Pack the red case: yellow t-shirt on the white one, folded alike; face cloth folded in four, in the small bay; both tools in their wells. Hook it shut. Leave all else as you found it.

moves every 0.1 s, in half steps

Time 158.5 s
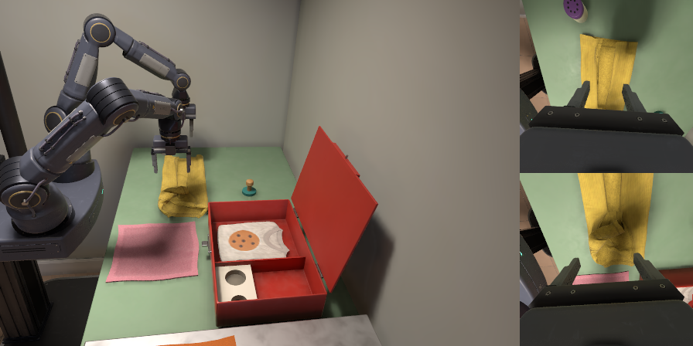C531 R434673528500600500599500517100e417584458 L431668592500600500599500517060e371565566

R475542495500500500467
R473544495
R471544494500500500460
R472544492500500500461
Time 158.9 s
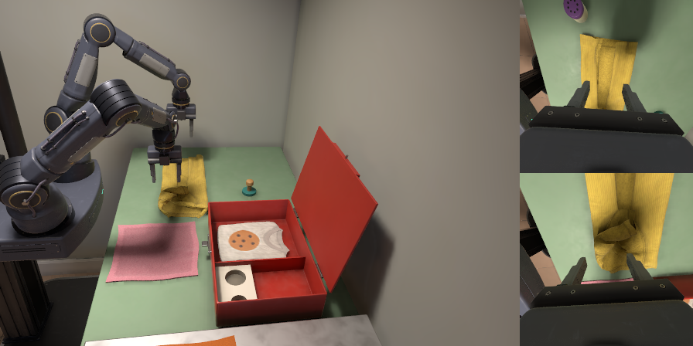C531 R428683527500600500599500517068e418585460 L431668592500600500599500517060e371565566

R474544494500500500460
R474544494
R480542496
R488536498
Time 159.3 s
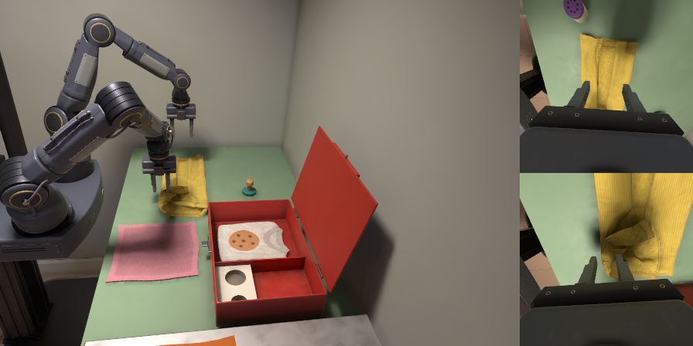C531 R424693526500600499599500517035e419587463 L431668592500600500599500517060e371565566

R497532497
R498530499
R498532499e515522507
R498532499
